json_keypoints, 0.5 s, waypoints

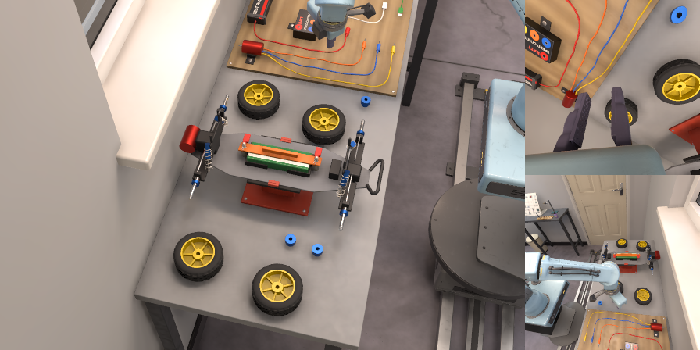R 606 23 169, 4 -21 -98, -69 70 -18, 28. Base. Camera 463 1164 1301, 15 -53 -83, -97 -25 -2
{"arm": {"points": [601.4, 47.9, 286.4, 622.8, 6.0, 173.5, 589.5, 39.4, 165.0]}, "base": [0.0, 0.0, 0.000]}

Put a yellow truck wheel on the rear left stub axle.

{"arm": {"points": [627.0, 54.3, 272.6, 637.9, 24.1, 154.5, 634.8, 71.8, 151.7]}}
